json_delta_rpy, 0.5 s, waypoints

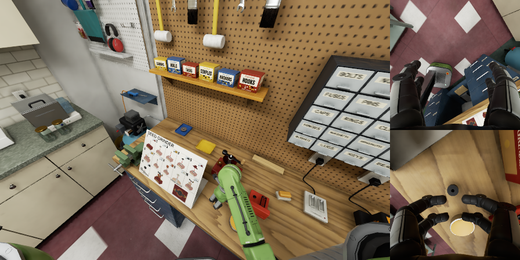R 382 -150 61, 0 0 -100, 47 -88 0, 24, tips 18 -21 128, 18 19 128, -18 19 128, -18 -19 128. L 179 668 251, 0 0 -100, 99 15 0, 126, tips 18 74 147, 18 -74 147, -18 -74 147, -18 74 147. Base. Head -2 42. Camera 115 -1 797, 75 -3 -66, -4 -100 0

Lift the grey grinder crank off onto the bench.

{"right": {"position": {"x": 119.6, "y": -49.6, "z": 149.0}, "rotation": {"roll": -0.3, "pitch": 0.2, "yaw": 14.1}, "grip": 0.29, "thumb": {"thumb_x": 0.0, "thumb_y": -4.6, "thumb_z": 2.4}, "index": {"index_x": 0.0, "index_y": 7.2, "index_z": 3.1}, "middle": {"middle_x": 0.0, "middle_y": 6.9, "middle_z": 3.1}, "ring": {"ring_x": 0.0, "ring_y": -6.9, "ring_z": 3.1}}, "left": {"position": {"x": 0.7, "y": -0.1, "z": -0.2}}, "base": {"forward": 0.1, "left": 0.0, "turn_left": 0.0}}
